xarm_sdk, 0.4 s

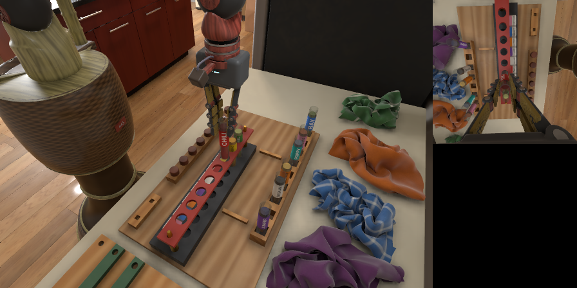R 622 -116 210, -1 -1 -100, -98 20 1, 22. Camera 759 -543 595, -25 67 -70, 95 31 -4
arm.set_servo_cartesian([622.2, -116.4, 210.3, 179.6, -0.4, -101.5])
arm.set_gripper_position(140)

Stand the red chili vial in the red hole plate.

arm.set_servo_cartesian([622.5, -113.9, 201.9, 179.6, -0.5, -101.5])
arm.set_gripper_position(78)
